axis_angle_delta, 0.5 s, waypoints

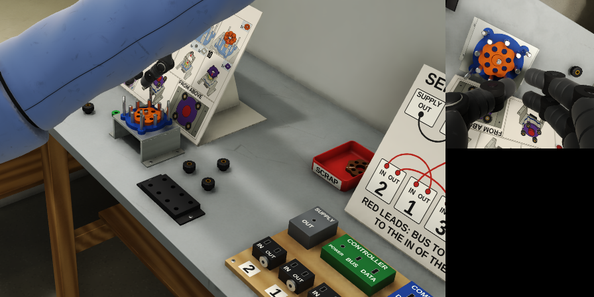R 629 7 145, -6 10 -99, -28 95 11, 8, tips 0 -16 177, 15 15 178, -15 14 178. Camera -159 -977 832, 60 57 -56, 71 -70 5

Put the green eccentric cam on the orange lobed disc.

position: 0.0 2.1 1.0; rotation: -0.01 -0.05 1.00 55.1; gripper: 0.7; thumb: 0.0 0.0 0.0; index: 0.0 0.0 0.0; middle: 0.0 -0.1 0.0
